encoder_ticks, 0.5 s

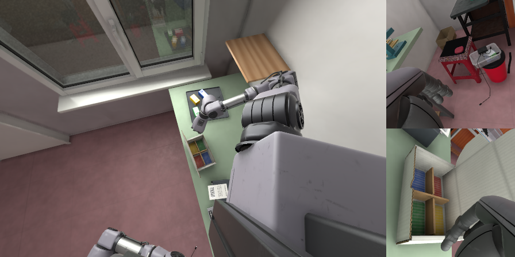R joints -46 54 125 62 -47 -79, 223 -360 132, 24 -16 -96, 2 99 -16, 39, tips 24 -11 124, 22 60 125, 5 27 85, -11 40 66, -27 37 59. L joints 15 5 65 -12 -109 155, 383 390 70, 8 4 -100, 92 -39 6, 96, tips 15 12 123, 26 -105 124, 5 -106 125, -16 -106 122, -40 -102 103. Torso joints 596. Base. Head -74 69. Camera 175 -54 924, 10 -35 -93, -96 -27 0
1530,2658,3467,2756,1512,1149,39,24,-11,124,22,60,125,5,27,85,-11,40,66,-27,37,59,2218,2108,2786,1912,810,3811,96,15,12,123,26,-105,124,5,-106,125,-16,-106,122,-40,-102,103,596,0,0,2048,1201,2831

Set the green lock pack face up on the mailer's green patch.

1465,2854,3309,2908,1846,1418,40,24,-11,124,22,60,125,5,29,78,-11,40,66,-27,38,59,2218,2109,2786,1912,810,3811,96,15,12,123,26,-105,124,5,-106,125,-16,-106,122,-40,-102,103,596,0,0,2048,1201,2830
